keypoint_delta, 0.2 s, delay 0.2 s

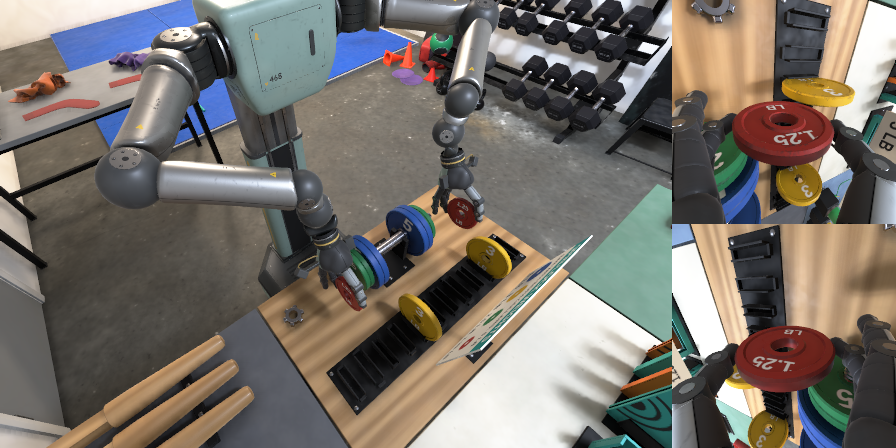R -6 710 372, 27 89 -36, -55 45 70, 89, tips 0 -53 145, 23 78 145, 0 53 147, -23 79 145. L 317 698 604, 27 89 -36, 54 -45 -71, 89, tips 0 53 145, 23 -81 144, 0 -53 147, -23 -78 145. Base. Camera 866, -4 77 64, 100 5 0

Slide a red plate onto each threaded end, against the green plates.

R461548552497497504516491480t500527498i500501500m500457493r500500500 L459557565497497504516491479t500475498i500500500m500544493r500500500 B500500500
